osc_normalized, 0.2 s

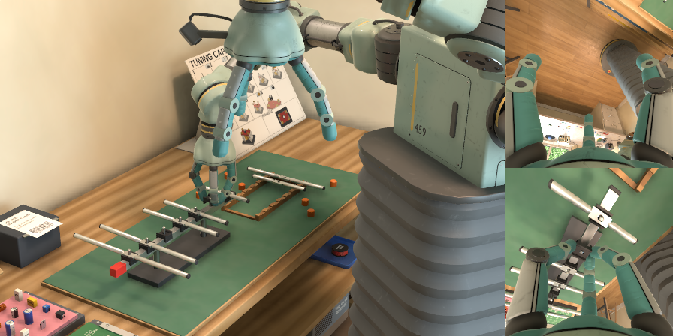R 350 -437 109, 0 -1 -100, -58 82 0, 16, tips 0 -30 148, 7 5 147, -7 5 147. L 525 226 535, 0 0 -100, 0 -100 0, 142, tips 0 82 147, 71 -41 147, -71 -41 147. Base. Camera 911 1122 906, -35 -85 -40, -92 38 1

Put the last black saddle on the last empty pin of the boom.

[0.003, -0.003, -0.028, 0.000, 0.000, 0.000, 0.98, 0.000, 0.000, 0.000, 0.000, 0.000, 0.000, 0.000, 0.000, 0.000, 0.000, 0.000, 0.000, 0.000, 0.000, 0.000, -1.00, 0.000, 0.000, 0.000, 0.000, 0.000, 0.000, 0.000, 0.000, 0.000, 0.000, 0.000, 0.000]
